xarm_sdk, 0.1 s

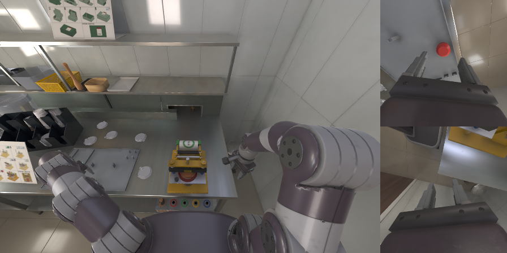R 317 -225 292, -1 0 -100, 91 41 -1, 43. L 361 650 112, 0 1 -100, -86 51 0, 76. Base. Camera 24 3 880, 72 0 -69, 0 -100 0
right.set_servo_cartesian([317.0, -225.1, 292.1, -179.6, -0.3, 114.4])
right.set_gripper_position(388)
left.set_servo_cartesian([361.3, 650.3, 112.0, 180.0, 0.3, -120.9])
left.set_gripper_position(685)
base.move(0.0, 0.0, 0.0)

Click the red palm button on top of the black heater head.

right.set_servo_cartesian([317.0, -225.2, 292.0, -179.6, -0.3, 114.4])
left.set_servo_cartesian([362.5, 651.5, 80.4, 180.0, 0.3, -120.9])
left.set_gripper_position(558)
